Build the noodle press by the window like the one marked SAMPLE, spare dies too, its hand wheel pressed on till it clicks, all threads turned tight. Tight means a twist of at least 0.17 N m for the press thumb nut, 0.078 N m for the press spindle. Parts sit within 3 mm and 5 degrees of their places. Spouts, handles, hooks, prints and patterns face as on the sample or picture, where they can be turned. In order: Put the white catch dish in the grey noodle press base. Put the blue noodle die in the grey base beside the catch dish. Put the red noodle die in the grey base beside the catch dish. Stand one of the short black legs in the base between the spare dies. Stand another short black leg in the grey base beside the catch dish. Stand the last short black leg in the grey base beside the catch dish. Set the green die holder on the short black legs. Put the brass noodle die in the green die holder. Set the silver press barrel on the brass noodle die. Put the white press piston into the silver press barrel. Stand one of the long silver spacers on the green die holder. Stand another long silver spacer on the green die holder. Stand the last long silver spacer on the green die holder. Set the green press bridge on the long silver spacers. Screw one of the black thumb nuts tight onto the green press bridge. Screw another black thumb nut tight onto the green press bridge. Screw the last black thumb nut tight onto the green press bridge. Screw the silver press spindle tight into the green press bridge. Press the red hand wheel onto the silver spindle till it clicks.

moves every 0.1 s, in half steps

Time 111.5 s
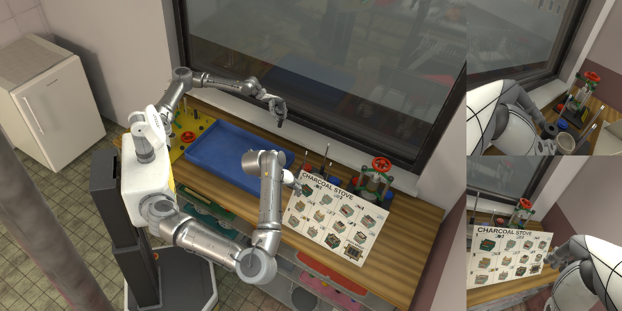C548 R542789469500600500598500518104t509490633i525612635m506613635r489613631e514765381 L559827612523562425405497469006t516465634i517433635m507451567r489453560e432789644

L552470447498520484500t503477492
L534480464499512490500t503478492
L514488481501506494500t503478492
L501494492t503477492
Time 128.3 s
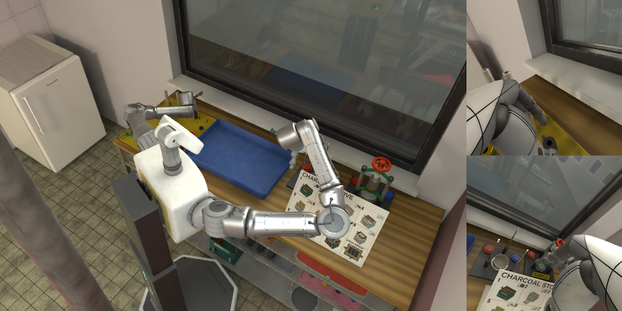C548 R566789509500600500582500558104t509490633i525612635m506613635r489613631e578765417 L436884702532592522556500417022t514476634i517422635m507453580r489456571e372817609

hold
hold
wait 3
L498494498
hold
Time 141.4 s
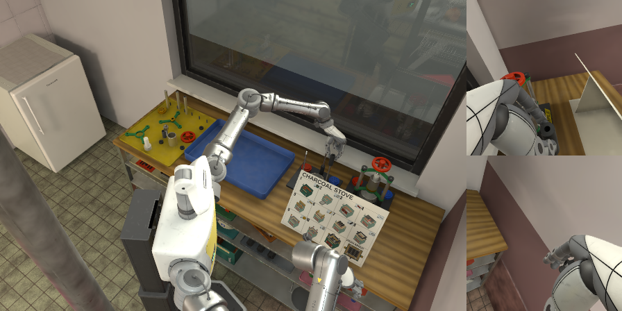C548 R576789377500600500600500493104t509490633i525612635m506613635r489613631e527765299 L614834554487592464406500535006t516465633i519434635m507451567r489453560e512770574

Lt512477491
Lt512477491
Lt512477491
L496498498t512477491
Lt512477492
Lt512477492
L496498500t512477491
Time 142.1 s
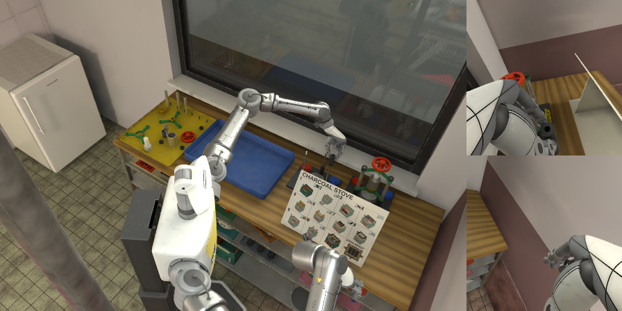C548 R576789377500600500600500493104t509490633i525612635m506613635r489613631e527765299 L614834554487592464406500535006t516465633i519434635m507451567r489453560e512770574

L496502500t512477491
L496506500t512477491
L498508498t512477491
L498508498t512477491
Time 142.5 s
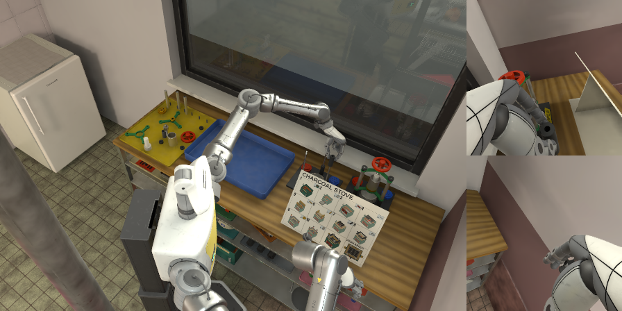C548 R576789377500600500600500493104t509490633i525612635m506613635r489613631e527765299 L614836554487592464406500535006t516465633i519434635m507451567r489453560e513770574

Lt512477491
Lt512477491
Lt512477492
Lt512477492
L496498498t512477491
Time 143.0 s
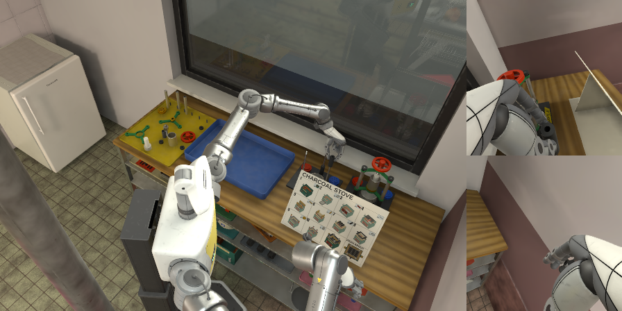C548 R576789377500600500600500493104t509490633i525612635m506613635r489613631e527765299 L614836554487592464406500535006t516465633i519434635m507451567r489453560e513771574

L498512498t512477491
L498530498t512477491
L498552498t512477491
L498568500t512477491
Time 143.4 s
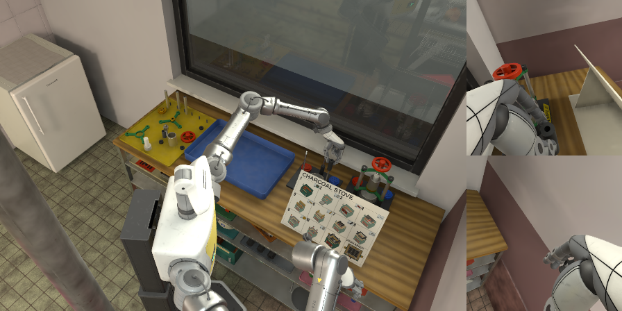C548 R576789377500600500600500493104t509490633i525612635m506613635r489613631e527765299 L614845554487592464406500535006t516465633i519434635m507451567r489453560e514774574

L498576500500500500500t512477491e525538493
L496578498t512477492e525534491
L496578498500500500500t512477492
L498578498t512477491
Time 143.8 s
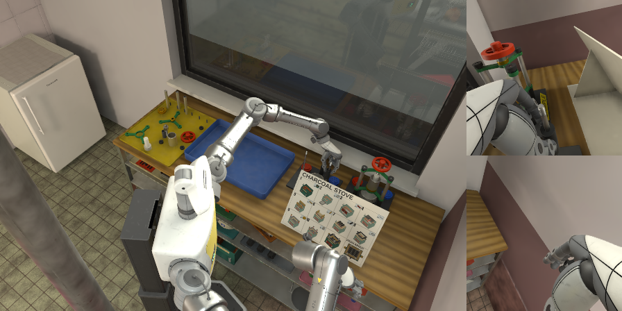C548 R576789377500600500600500493104t509490633i525612635m506613635r489613631e527765299 L614862554486592463406500535006t516465633i519434635m507451567r489453560e518781573

L498580498t512477491
L498578500t512477491
L496578498t512477491
L496576498t512477491e526550481
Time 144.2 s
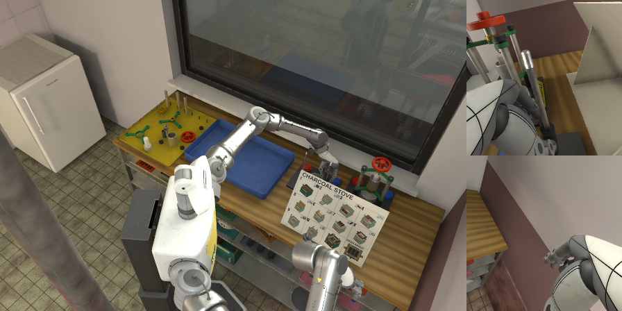C548 R576789377500600500600500493104t509490633i525612635m506613635r489613631e527765299 L614879554486592463406500535006t516465633i519434635m507451567r489453560e521792571

L498566498t512477492
L498552498t512477492
L496536498t512477492
L496522498t512477491
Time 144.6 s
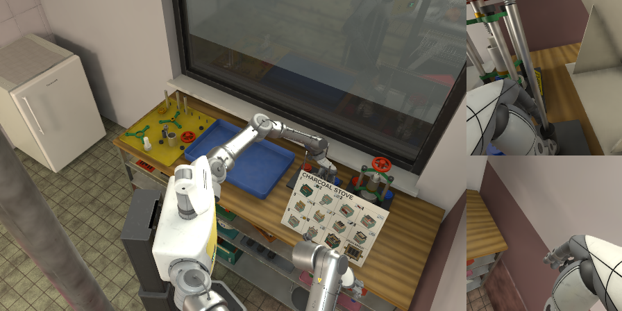C548 R576789377500600500600500493104t509490633i525612635m506613635r489613631e527765299 L614890554486592463406500535006t516465633i519434635m507451567r489453560e524800568

L498508500t512477491
Lt512477491
Lt512477491
Lt512477491
Lt510481494i501521492
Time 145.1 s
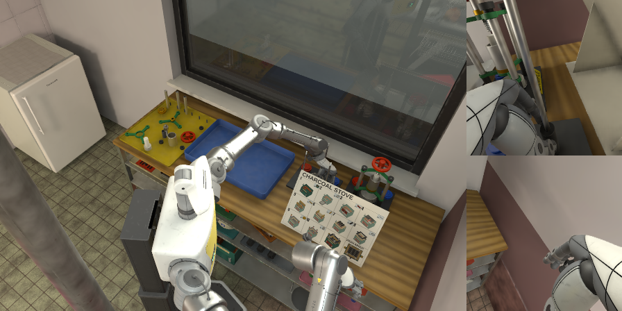C548 R576789377500600500600500493104t509490633i525612635m506613635r489613631e527765299 L614891554486592464406500535006t516465633i519434635m507451567r489453560e525801567

Lt504493498i500508498
Lt500501500i501500500
Li501499500
hold
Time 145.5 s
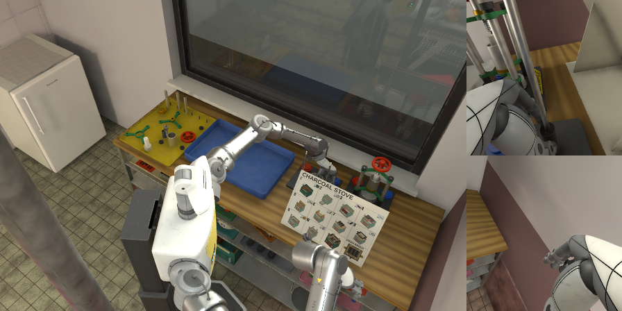C548 R576789377500600500600500493104t509490633i525612635m506613635r489613631e527765299 L614891554487592464406500535009t516467634i519432636m507451567r489453560e525801567

Lt500500499i500499500
Lt500502500i501498500
L498498498t499505500i500495500m500501503r500501503
Lt499505501i498495500m500501506r500501505
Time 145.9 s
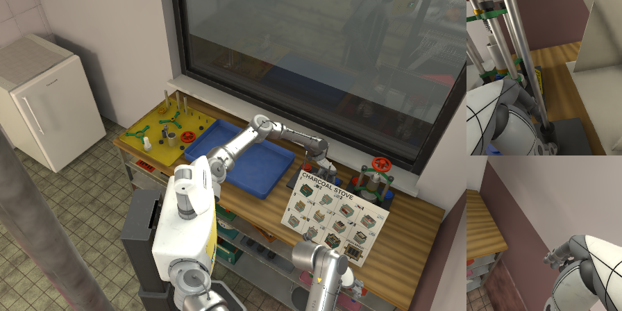C548 R576789377500600500600500493104t509490633i525612635m506613635r489613631e527765299 L614891554486592464406500535013t515470633i519428636m507452569r489454562e525801567

Li497497500m500500506r500501506
L496494498m500500507r500501506
L496480498502496500500m500500502r500502505
L498462498504490500500m500500502r500502504
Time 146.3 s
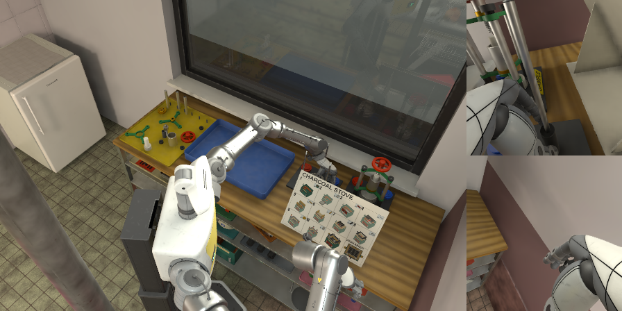C548 R576789377500600500600500493104t509490633i525612635m506613635r489613631e527765299 L614889554487592464406500533017t515472634i517426636m507452576r489456569e524800568

L498436500506482501500m500500502
L494418497508474501500
Re502500502 L490410499508470501500m500500502e472398517
L488414499510468501500t500501500i500499500m500500502
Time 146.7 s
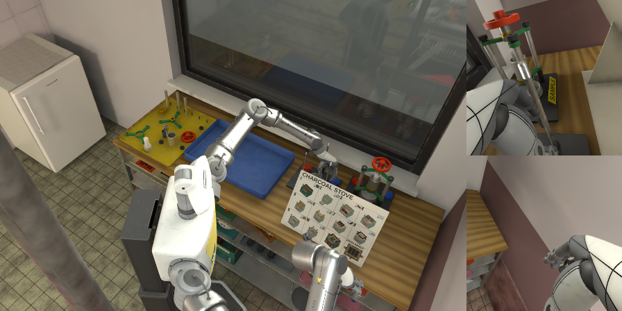C548 R576789377500600500600500493104t509490633i525612635m506613635r489613631e527765299 L613873554493594468401497514017t515472634i517426636m507452578r489457571e518782573

L486420502510466501500t499505500i499496500
L484424502510466501500t499508500i500492500m500500502
L480430502508468501500t499507500
L478432500508468501500
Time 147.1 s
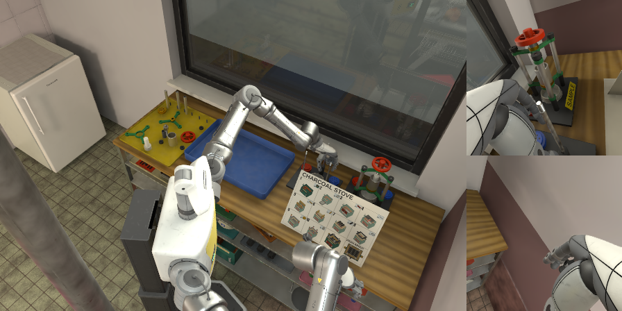C548 R576789377500600500600500493104t509490633i525612635m506613635r489613631e527765299 L611858555499596473401497490028t514480634i517418636m507453580r489457571e511764574

L476432501508466501500
L475428505510466501500t500501500
L471426507510466501500
L469424507510466501500
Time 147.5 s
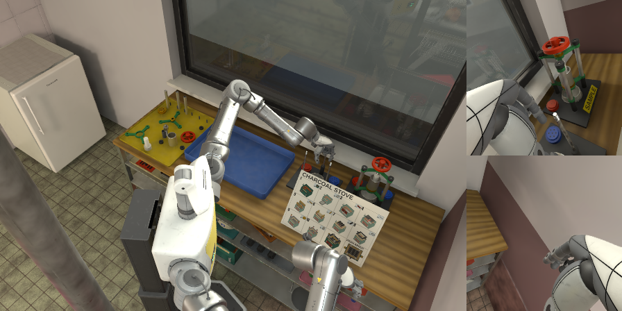C548 R576789377500600500600500493104t509490633i525612635m506613635r489613631e527765299 L605843557505598481406498466029t513481634i517418636m507453580r489457571e499760577

L467422506508468501500
L465422508508470501500
L471454509508476503500
L481494504506484503500
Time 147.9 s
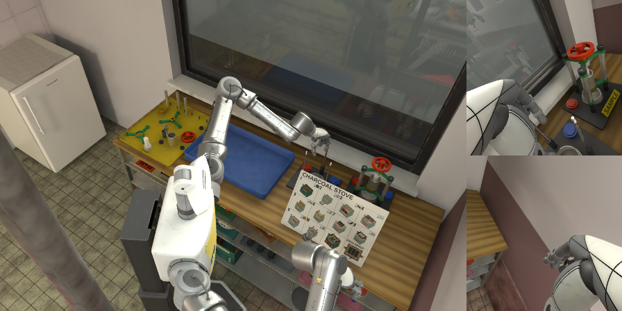C548 R576789377500600500600500493104t509490633i525612635m506613635r489613631e527765299 L599831559508599488415500448029t513481634i517418636m507453580r489457571e491757578

L492514501
hold
L498500500500500500500
hold
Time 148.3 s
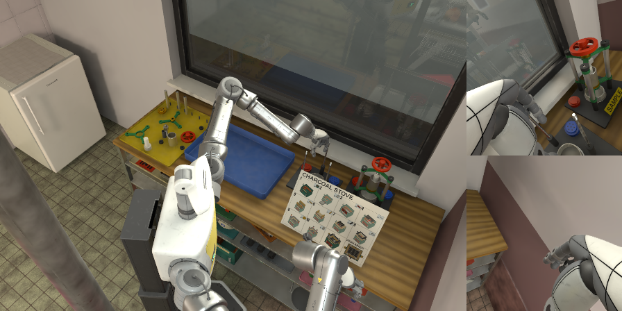C548 R576789377500600500600500493104t509490633i525612635m506613635r489613631e527765299 L599833560507599488416500446029t513481634i517418636m507453580r489457571e491757578

hold
B498502506
B493506520
B486511537
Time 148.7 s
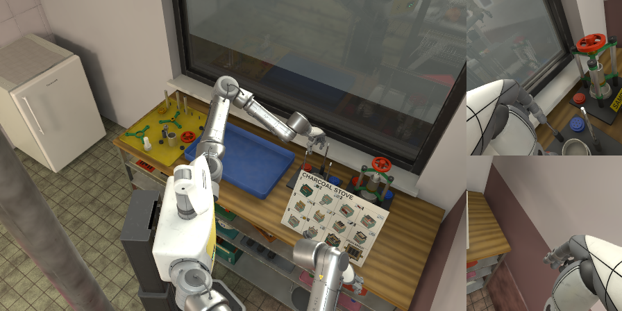C548 R577790382499600500600501496104t509490633i525612635m506613635r489613631e529765302 L593833566507599489418500443029t513481634i517418636m507453580r489457571e486757580

B480515552
B476517562
B474519567
B474519567
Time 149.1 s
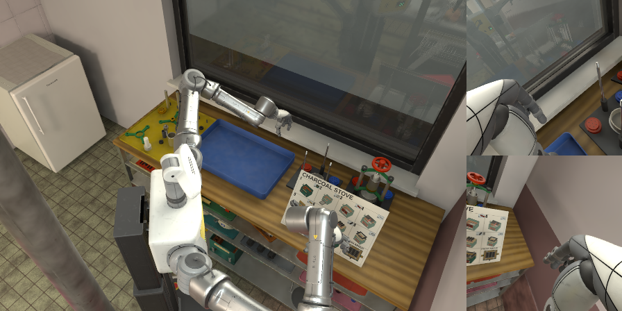C548 R572789416500600500599500515104t509490633i525612635m506613635r489613631e540765325 L555833599510599490430500429029t513481634i517418636m507453580r489457571e450757592

B477517560
B482513549
B488509533
B494504517
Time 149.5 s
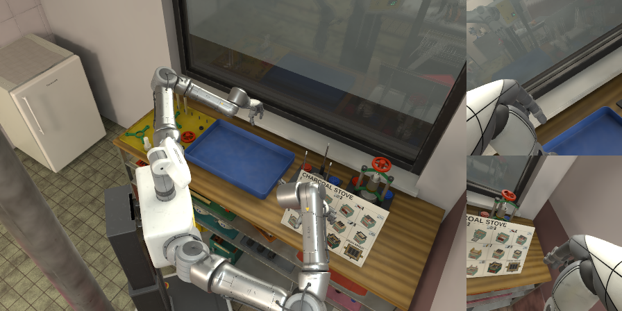C548 R567789437500600499596500527104t509490633i525612635m506613635r489613631e547765346 L526833617511599491439500421029t513481634i517418636m507453580r489457571e420757597

B496504512
B495509522
B490516539
B486522554
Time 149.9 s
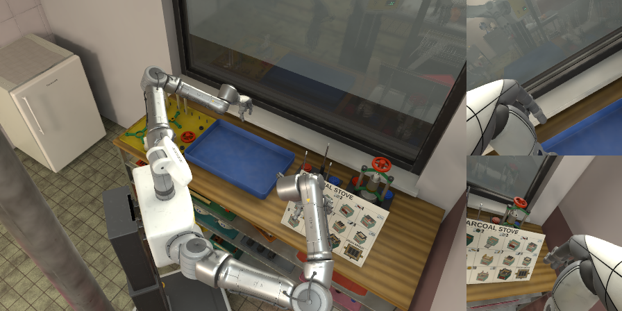C548 R565790451499600500594501535104t509490633i525612635m506613635r489613631e550765358 L509832627511599493446500416029t513481634i517418636m507453580r489457571e406757599

B483526563
B482527568
B483526565
B485523558
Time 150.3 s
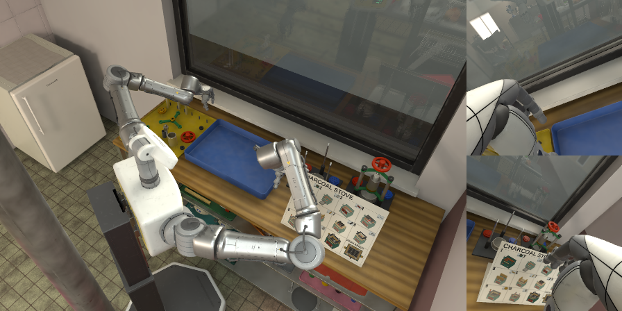C548 R548789487500600499585500552104t509490633i525612635m506613635r489613631e554765391 L460833649513599494463500407029t513481634i517418636m507453580r489457571e366757600

B489518546
B493511530
B497505514
B498505513
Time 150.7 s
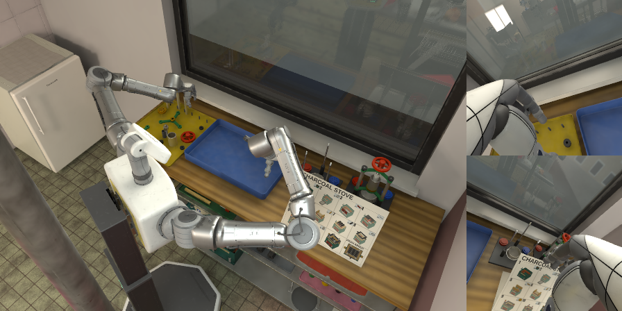C548 R541789499500600499581500559104t509490633i525612635m506613635r489613631e554765407 L441833654514599495470500405029t513481634i517418636m507453580r489457571e347757598

B498512525
B496520543
B494526556
B492530565
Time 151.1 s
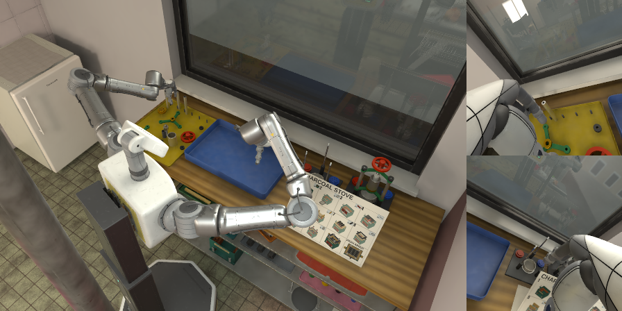C548 R528789522499600500572500569104t509490633i525612635m506613635r489613631e553765429 L408833662513599498483500401029t513481634i517418636m507453580r489457571e326757595

B492531567
B493529565
B494525557
B495520544
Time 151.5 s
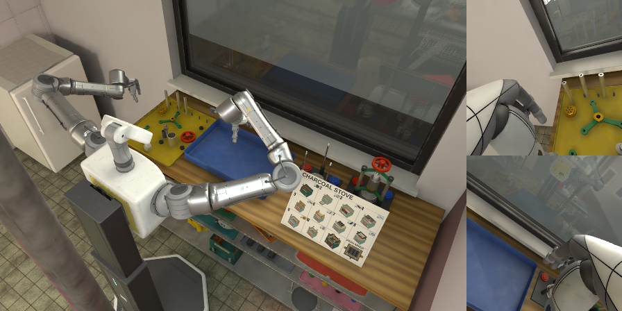C548 R504789550500600499559500581104t509490633i525612635m506613635r489613631e545765464 L361833666514599500501500400029t513481634i517418636m507453580r489457571e291757585

L507496495 B497512528
hold
hold
hold
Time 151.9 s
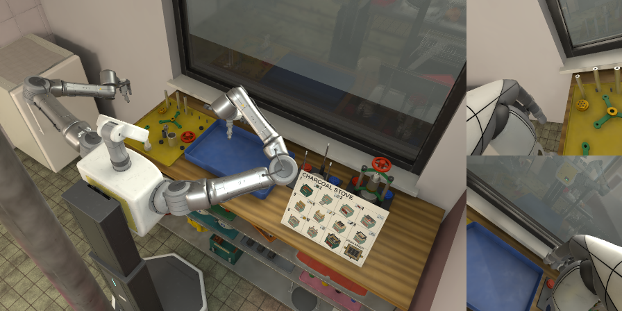C548 R500789555500600500556500583104t509490633i525612635m506613635r489613631e543765473 L353833666514599500504500400029t513481634i517418636m507453580r489457571e283757582

hold
hold
R494498499 L494520499
L498540498
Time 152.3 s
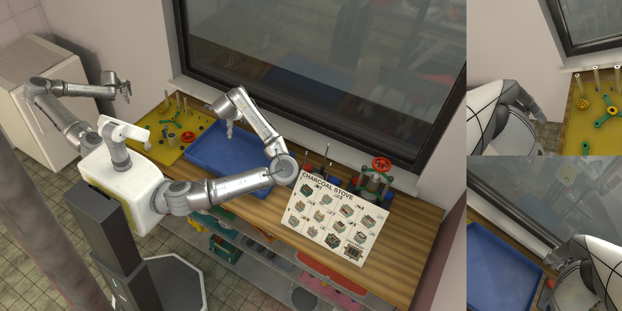C548 R500789555500600500556500583104t509490633i525612635m506613635r489613631e543765473 L353836666514599500505500400029t513481634i517418636m507453580r489457571e283757582

L502566496
L504588496
R502498496 L502602496
L498606496
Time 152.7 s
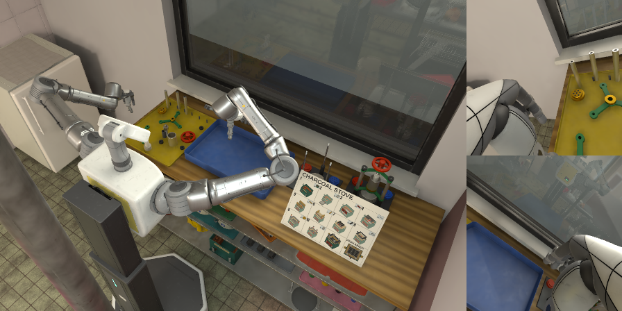C548 R500789555500600500556500583104t509490633i525612635m506613635r489613631e543765473 L353855666514599500504500400029t513481634i517418636m507453580r489457571e287762587

L496608496
L498606496e528546537
L500606496
L500606496
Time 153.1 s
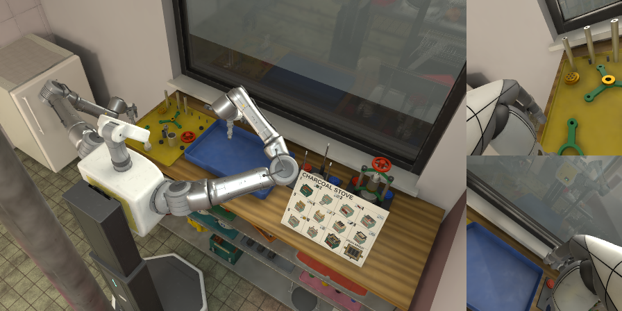C548 R500789555500600500556500583104t509490633i525612635m506613635r489613631e543765473 L353878666514599500504499400029t513481634i517418636m507453580r489457571e292772595

L498602496
L498592496
L500570498
L500546498500500500500
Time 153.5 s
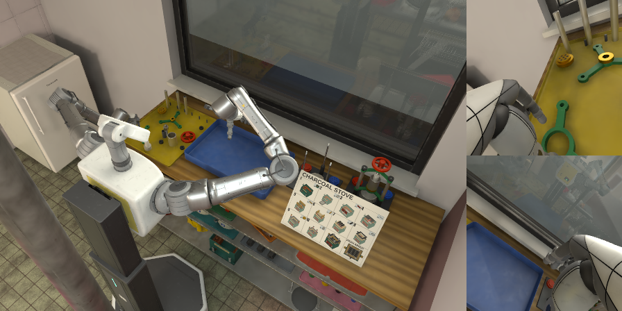C548 R500789555500600500556500583104t509490633i525612635m506613635r489613631e543765473 L353896666514599500504499400029t513481634i517418636m507453580r489457571e296785599

L500520498
L500504496
hold
hold
hold
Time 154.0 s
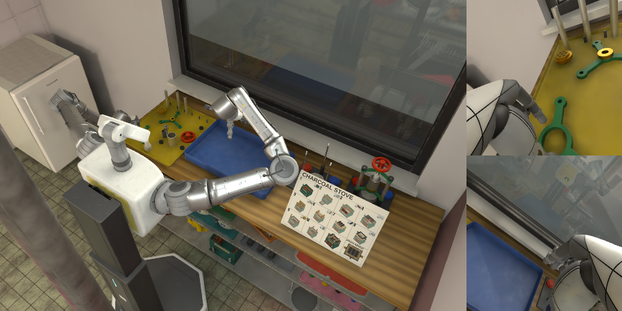C548 R500789555500600500556500583104t509490633i525612635m506613635r489613631e543765473 L353898665514599500504499400029t513481634i517418636m507453580r489457571e296788599

hold
L500496500
Le508496505
hold
L500498498
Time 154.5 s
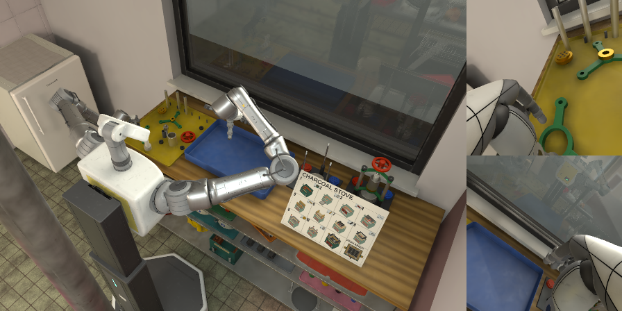C548 R500789555500600500556500583104t509490633i525612635m506613635r489613631e543765473 L353898666514599500504499400029t513481634i517418636m507453580r489457571e297787599

hold
hold
Le498506498
Le489520491
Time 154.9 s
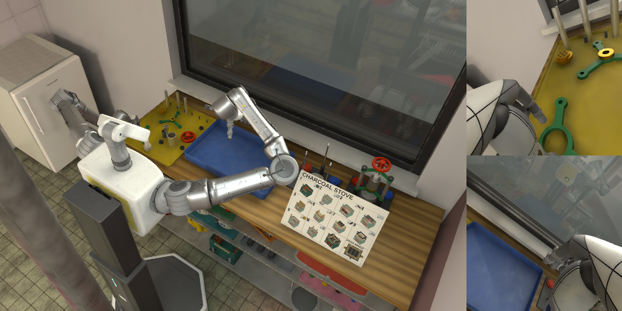C548 R500789555500600500556500583104t509490633i525612635m506613635r489613631e543765473 L353898666514599500504499400029t513481634i517418636m507453580r489457571e297787599

Le478534481
Le476538479
Le482540482
Le482540480
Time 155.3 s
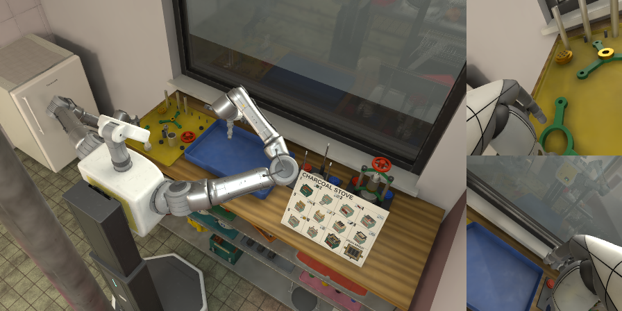C548 R500789555500600500556500583104t509490633i525612635m506613635r489613631e543765473 L353898666514599499504499400029t513481634i517418636m507453580r489457571e292794595

Le482544478
Le483550476
Le486554476
Le487554474
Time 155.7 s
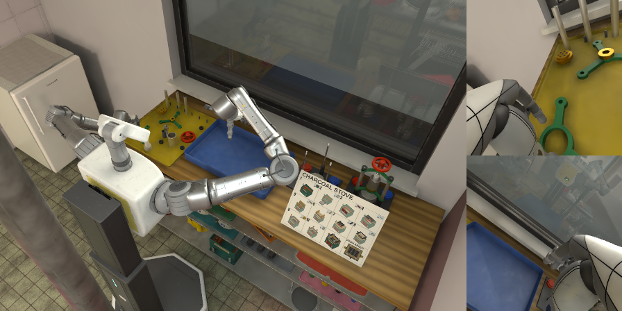C548 R500789555500600500556500583104t509490633i525612635m506613635r489613631e543765473 L353898666514599499504499400029t513481634i517418636m507453580r489457571e288804590

Le489558473
Le493564471
Le496570467
Le502574466
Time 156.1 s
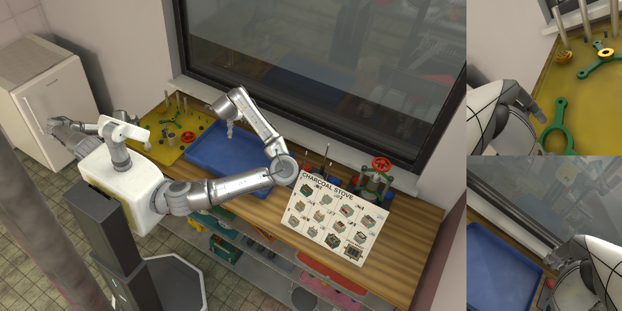C548 R500789555500600500556500583104t509490633i525612635m506613635r489613631e543765473 L353898666514599499504499400029t513481634i517418636m507453580r489457571e285816583

Le506576464
Le509558475
hold
hold
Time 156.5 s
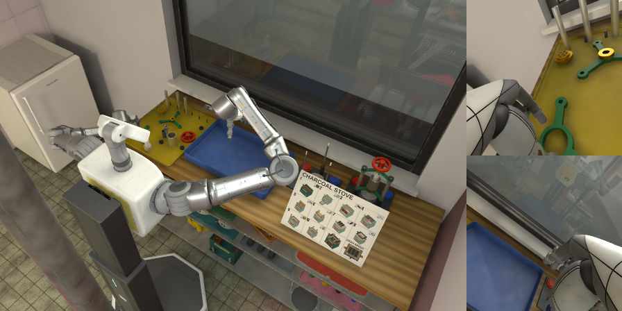C548 R500789555500600500556500583104t509490633i525612635m506613635r489613631e543765473 L353898666514599500504499400029t513481634i517418636m507453580r489457571e286827578

hold
L502504496
L505510494502498500500t500498500i499502500
L505512494t501495500i500506500
L500510496t502492500i500509500
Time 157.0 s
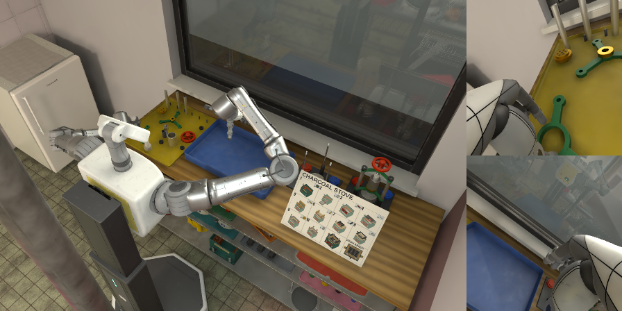C548 R500789555500600500556500583104t509490633i525612635m506613635r489613631e543765473 L353900665514599501505500400026t514479634i516420636m507453580r489457571e286829577

Lt502490500i500511500
Lt500499500i500512500
Lt500495499i500507498
Lt501484496i502517495m500500497r500500498
